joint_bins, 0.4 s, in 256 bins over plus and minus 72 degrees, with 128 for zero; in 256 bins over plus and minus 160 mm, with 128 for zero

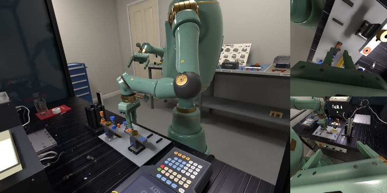R joints 9 55 -25 138 -118 60 -52, 321 -109 295, 23 82 -53, 97 -19 13, 110. L joints -1 45 -24 118 75 -112 50, 292 300 80, -1 0 -100, 38 92 0, 30. Torso joints 454. Base. Camera 109 954 450, 15 -93 -33, -99 -13 -8

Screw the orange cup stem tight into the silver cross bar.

128 128 128 128 128 128 128 255 127 126 127 124 123 132 124 70 128 128 128 128
